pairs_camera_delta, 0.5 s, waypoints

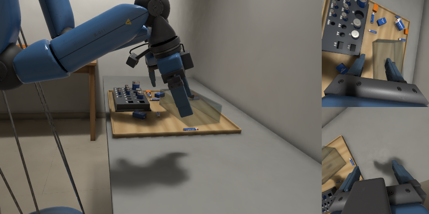R 59 -14 620, 35 86 38, -8 43 -90, 94. L 5 -100 952, 8 68 72, 95 -27 14, 58. Base. Camera 1121, 7 -94 -32

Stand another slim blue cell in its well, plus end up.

R: position x=+0 y=+0 z=+0 | L: position x=+87 y=+103 z=-133 rotation rx=-25.7 ry=+0.0 rz=+8.6 | base forward=+0 left=-1 turn_left=+0.0
